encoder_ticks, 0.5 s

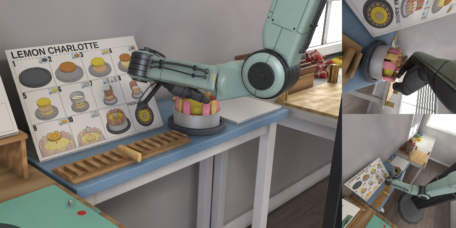R joints 51 8 82 -69 -93 24, 156 -448 114, -86 6 -51, -11 -99 7, 7, tips 20 37 149, 21 74 150, 8 53 88, -13 49 79. Torso joints 778. Base. Camera 590 749 486, -26 -91 -32, -96 27 2
2624,2142,2981,1266,986,2319,7,20,37,149,21,74,150,8,53,88,-13,49,79,778,0,0,2048

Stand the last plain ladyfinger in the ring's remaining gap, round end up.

2619,2189,3045,1421,886,2083,7,19,37,149,21,74,150,8,53,89,-13,49,79,777,0,0,2048
